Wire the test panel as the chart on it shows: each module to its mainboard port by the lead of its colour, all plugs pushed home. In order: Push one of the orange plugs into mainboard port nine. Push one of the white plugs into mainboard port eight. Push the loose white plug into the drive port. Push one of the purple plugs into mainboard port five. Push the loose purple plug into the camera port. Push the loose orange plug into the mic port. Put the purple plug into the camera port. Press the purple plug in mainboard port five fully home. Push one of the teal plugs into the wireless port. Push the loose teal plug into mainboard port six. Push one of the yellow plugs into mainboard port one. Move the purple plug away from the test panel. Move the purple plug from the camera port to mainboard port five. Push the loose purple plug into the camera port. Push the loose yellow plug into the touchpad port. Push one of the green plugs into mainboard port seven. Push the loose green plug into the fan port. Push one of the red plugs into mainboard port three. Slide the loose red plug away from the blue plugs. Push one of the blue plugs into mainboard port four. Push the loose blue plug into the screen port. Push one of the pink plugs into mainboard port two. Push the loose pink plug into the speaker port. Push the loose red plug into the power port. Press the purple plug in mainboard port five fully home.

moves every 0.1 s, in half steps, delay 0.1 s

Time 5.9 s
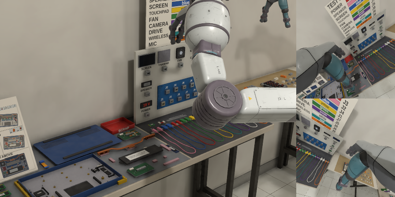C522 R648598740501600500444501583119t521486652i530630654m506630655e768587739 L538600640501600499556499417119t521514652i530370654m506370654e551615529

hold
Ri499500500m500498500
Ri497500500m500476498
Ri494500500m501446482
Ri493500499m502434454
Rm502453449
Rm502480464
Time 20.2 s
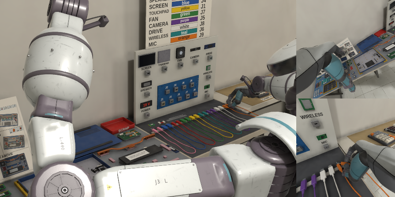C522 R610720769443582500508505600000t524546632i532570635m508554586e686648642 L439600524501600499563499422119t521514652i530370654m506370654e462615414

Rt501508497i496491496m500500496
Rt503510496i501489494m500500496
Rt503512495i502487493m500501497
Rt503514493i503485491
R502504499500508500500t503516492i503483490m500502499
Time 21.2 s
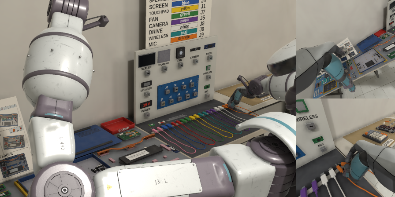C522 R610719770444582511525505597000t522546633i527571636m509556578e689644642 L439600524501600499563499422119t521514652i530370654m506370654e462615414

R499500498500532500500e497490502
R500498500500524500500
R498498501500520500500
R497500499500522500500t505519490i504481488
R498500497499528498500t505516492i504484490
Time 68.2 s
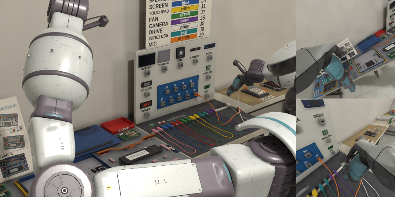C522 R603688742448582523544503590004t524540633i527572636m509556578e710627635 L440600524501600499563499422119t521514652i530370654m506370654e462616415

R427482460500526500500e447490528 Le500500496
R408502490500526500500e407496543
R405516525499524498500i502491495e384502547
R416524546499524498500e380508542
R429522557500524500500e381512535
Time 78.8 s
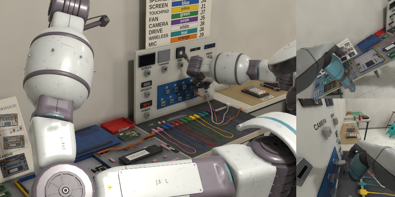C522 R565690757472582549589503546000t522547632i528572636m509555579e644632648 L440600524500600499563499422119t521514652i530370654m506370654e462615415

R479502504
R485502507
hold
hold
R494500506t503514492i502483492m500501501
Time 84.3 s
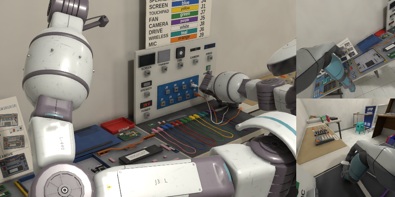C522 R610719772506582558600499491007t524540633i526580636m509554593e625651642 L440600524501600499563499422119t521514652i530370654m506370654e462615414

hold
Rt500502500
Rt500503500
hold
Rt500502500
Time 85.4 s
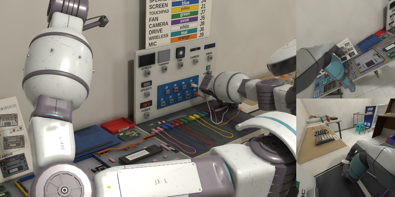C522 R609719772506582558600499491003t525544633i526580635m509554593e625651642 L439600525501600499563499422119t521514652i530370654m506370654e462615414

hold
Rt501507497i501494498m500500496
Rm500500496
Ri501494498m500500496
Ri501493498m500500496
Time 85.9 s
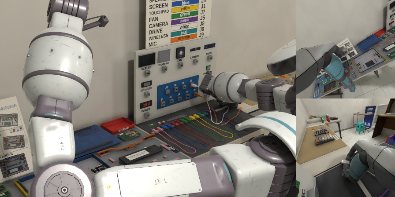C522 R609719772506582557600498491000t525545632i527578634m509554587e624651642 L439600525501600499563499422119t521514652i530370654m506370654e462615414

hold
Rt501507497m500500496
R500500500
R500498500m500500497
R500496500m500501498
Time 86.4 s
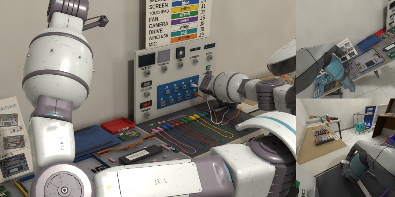C522 R609719772506582557600498491000t525545633i526578635m509554581e625650642 L439600525501600499563499422119t521514652i530370654m506370654e462615414

R502490499
R502484499t501508496i501493497m500502498
R504480495
R508478490t501509496i501492496e554474516
R514472484498496501500t502510496i502490496e580464520
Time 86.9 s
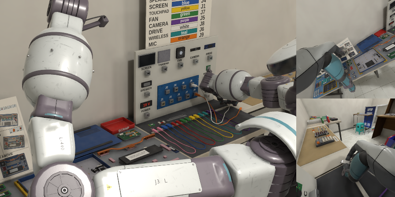C522 R610716771506581558600498491001t524546632i526578635m509556578e629648644 L439600524501600499563499422119t521514652i530370654m506370654e462615414

R516466481498490501500t502511495i502489495
R522454478498484501500t502513494i502487494
R523448472498482501500t503515493i503485493
R526438470498480501500t503517492i503483492
R524434467498480501500t503517491i503483491
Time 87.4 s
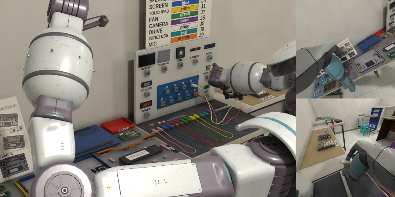C522 R615703764499582558600498505000t524546632i527578635m509556578e662636648 L439600525501600499563499422119t521514652i530370654m506370654e462616415

R526428466498478501500i503482491e607452487
R521422466498476501500t503517491
R513414467498474501500
R501412471498474501500
R486408481499474503500e552464485
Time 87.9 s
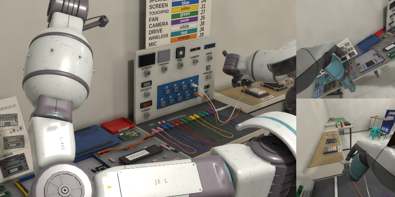C522 R619683755487582556597498525000t524546632i526578635m509556578e683627645 L440600524501600499563499422119t521514652i530370654m506370654e462615414

R470410490498472501500e530466491
R456418505498472501500e505472497 Le502498499
R444430520498474501500e485474502
R438444537500476500500 Le501498497
R440470548500476500500
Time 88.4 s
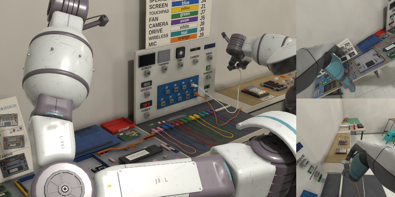C522 R606660757473583549587499550000t524546632i526578635m509556578e686618644 L440600524501600499563499423119t521514652i530370654m506370654e462615414

R441488557501476502500
R446494561501478502500e448496511
R455502557501480502500e444498513
R461500552503482501500e450502510
R468504543503486501500e456502505
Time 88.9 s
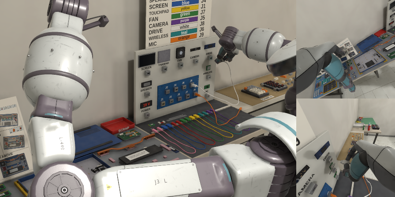C522 R593658771464583542576500565000t524546632i526578635m509556578e673618647 L439600525501600499563499422119t521514652i530370654m506370654e462616415

R472504535503488501500e463504504
R485502521
hold
R501504502
hold
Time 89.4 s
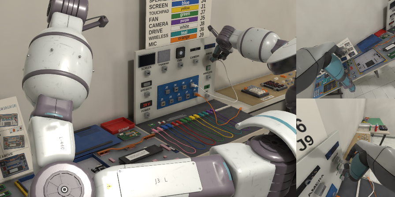C522 R588659777461583540571500570000t524546632i526578635m509556578e665618648 L439600525501600499563499422119t521514652i530370654m506370654e462615414

R500502500501502502500
R496500500499510503500
R492498502499516505500
R489498505500512504500
R494500506
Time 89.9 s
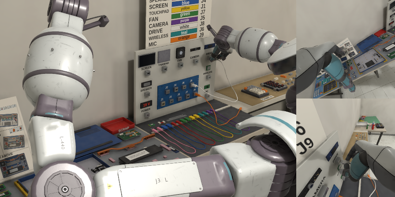C522 R587659778461581543577502564000t524546632i526578635m509556578e661619648 L439600524501600499563499423119t521514652i530370654m506370654e462615414

R499500505
R499500503
R499500503
hold
R499502503
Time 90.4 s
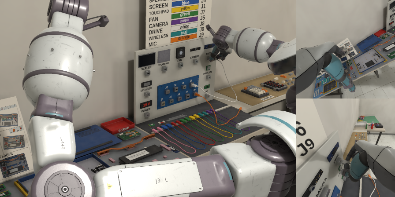C522 R587659779461581544577502564000t523546632i526578635m509556578e660619648 L440600524501600499563499422119t521514652i530370654m506370654e462615414

R501504502
R501504502
R501504502
R501504502t505517491
hold
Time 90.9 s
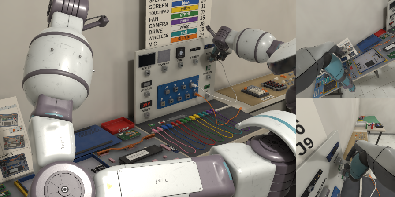C522 R587659779461581544577502564000t523546632i526578635m509556578e660619648 L439600525501600499563499422119t521514652i530370654m506370654e462615414

R501502502
R501504502
R502504503
hold
R501500502
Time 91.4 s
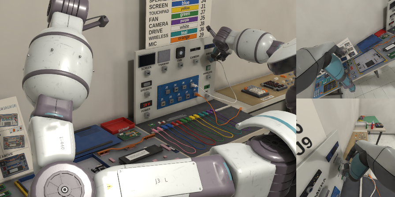C522 R587660779461581544577502564000t524546632i526577635m509556578e660619648 L439600524501600499563499422119t521514652i530370654m506370654e462615414

R498498501
R496498500
R493498500
R494500501
R496500505
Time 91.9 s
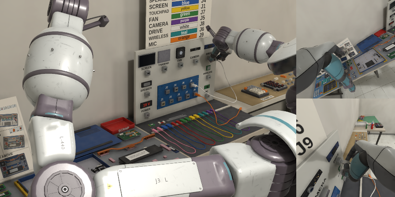C522 R587660779462581544577502564000t524546632i526577635m509556578e660619648 L440600525501600499563499422119t521514652i530370654m506370654e462615414

hold
hold
R497500502
hold
R497500502497500499500
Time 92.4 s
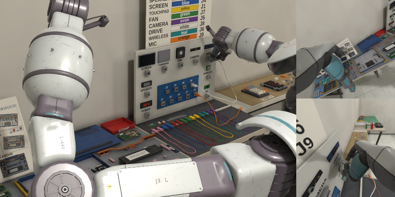C522 R587660779462581544577502564000t524546632i526577635m509556578e659619648 L440600524501600499563499422119t521514652i530370654m506370654e462615414

R495500503493502497500
R495500503490504499500
R493502504487504506500
R494504506487502510500
R495506508497500511500
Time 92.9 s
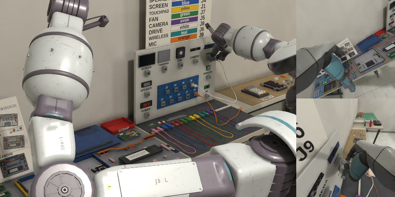C522 R586659779461584538579509561000t523546632i526577635m509556578e654619648 L440600524501600499563499422119t521514652i530370654m506370654e462615414

R492508507508498509500
R492508507512498500500
R491506508511500491500t507517492i504482490e496496500
R488506507510500485500
R487504506508500483500
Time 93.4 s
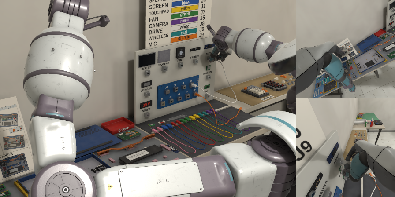C522 R587660780462581545579502562000t523546632i528577635m509556578e657619648 L440600524501600499563499422119t521514652i530370654m506370654e462615414

R488500507497500483500
R487498510483500484500
R487498510482500494500t503517492i501482491
R487502510485500507500
R489504509487500513500
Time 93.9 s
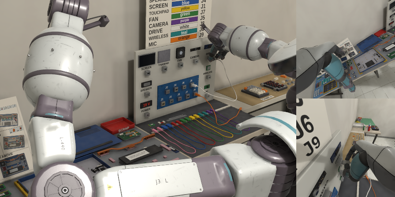C522 R586659780468587539579501561000t522547632i527578635m509556578e649618648 L440600524501600499563499422119t521514652i530370654m506370654e462615414

R491506508489500513500
R488508507501498506500
R488510507514498496500
R488508507511498495500
hold
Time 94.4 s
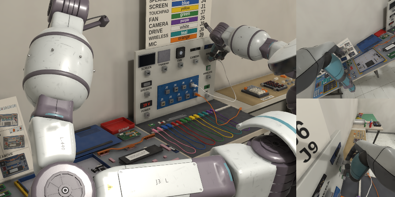C522 R586659781464584540579505561000t521547632i526577635m509556578e650619648 L440600524501600500563499422119t521514652i530370654m506370654e462615414

hold
hold
R495504503t504512494i502487494
R499502503t501504499i500496499
R499502503t500499500i500500501
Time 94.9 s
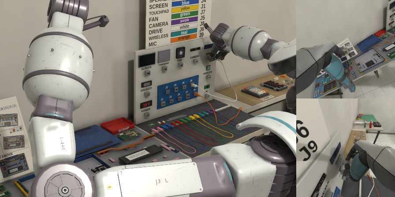C522 R586659781463584540579505562000t521546632i526577635m509556578e652619648 L440600524501600499563499423119t521514652i530370654m506370654e462615414

R498500501i500501500
R499494498t500499500e502488499
R504486495502500499500t500501499i500499499
R517486485505506497500t501500500i500500499
R528498473508512498500t501501500i500499500
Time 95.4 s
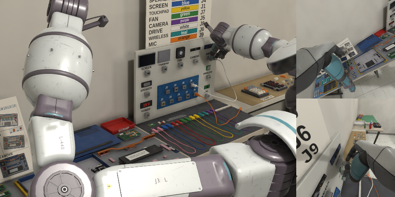C522 R587657780465584542580503560002t520545632i526578635m509556578e655617648 L439600525501600499563499423119t521514652i530370654m506370654e462615414

R523514479508510498500t501497500i500499500m500499505
R509526492505506497500t503499501m500498515
R497524499t503502501i500496500
R493510500i501496500
R496500498t501503501i500496501
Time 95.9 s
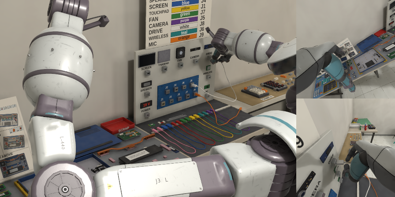C522 R590661777469582548583499556000t523545633i526576635m509554592e660619648 L439600525501600499563499422119t521514652i530370654m506370654e462615414

R501498497500502500500t501503500i501495500
R498496501501504502500i500495500
R493496504499508503500t500503500i501495500
R488496507497510502500t500503500i500500499
R486498508495512503500t501502499i501496498m500500499
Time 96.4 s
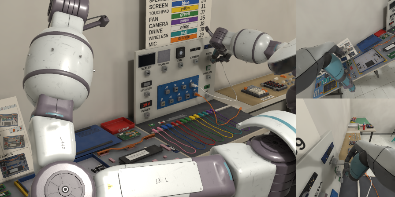C522 R590660777470582549586501552000t522549633i527571636m509554593e656619648 L440600524501600499563499422119t521514652i530370654m506370654e462615414

R485500507498510504500t503509495i502488494m500500496
R486502508499506503500t505515491i504481489
Rt505517491i504481489m500500496
R491502508499500498500m500500496
Rm500500496
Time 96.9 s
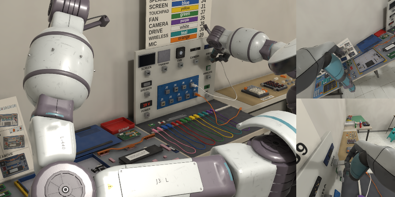C522 R589660778471582549588503547000t522551631i528568634m509554588e652619648 L440600524500600499563499422119t521514652i530370654m506370654e462615414

Rt505515492m500500496
Rm500500496
hold
R490504506i504484491m500500497
R493502504t504508495i502489494m500500501
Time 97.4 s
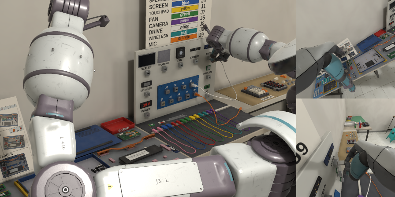C522 R589660778471582550589503546000t522552631i528568634m509554582e651619648 L440600524500600499563499422119t521514652i530370654m506370654e462615414

R499502503t502496500i500501499m500500507
R501500502t502487502i499509501
R499500498t502486503i499511501m499501508
R504496491t502487503i498510501m499500505
R513492483t501496502i500501501e531486497
